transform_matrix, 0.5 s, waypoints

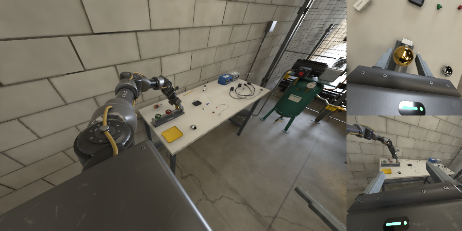R 413 -43 407, 31 95 -7, 88 -26 40, 110. L 587 680 87, 50 5 -87, 10 -99 0, 62. Camera 98 69 660, 44 61 -66, 81 -58 0
right matrix: -0.361 0.879 0.312 0.413 0.186 -0.260 0.947 -0.043 0.914 0.400 -0.070 0.407; gripper: 0.110
left matrix: 0.862 0.103 0.497 0.587 0.091 -0.995 0.049 0.680 0.499 0.003 -0.866 0.087; gripper: 0.062

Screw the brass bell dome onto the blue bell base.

right matrix: -0.360 0.879 0.313 0.414 0.186 -0.261 0.947 -0.043 0.914 0.399 -0.070 0.406
left matrix: 0.245 0.958 0.146 0.588 0.829 -0.285 0.481 0.681 0.503 0.003 -0.864 0.088
